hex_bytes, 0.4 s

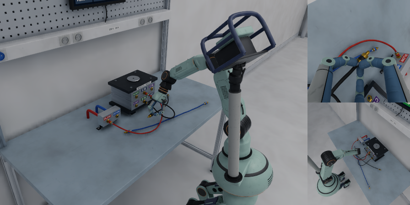R 27 892 1372, -38 86 -36, -91 -26 34, 6, tips 0 -12 133, 8 5 127, -8 9 133. Base. Camera 1009, 2 51 86, 100 -4 0

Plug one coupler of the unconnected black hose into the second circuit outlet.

87F7EB71573283B8CFFFF800800800800800800800800800800800800
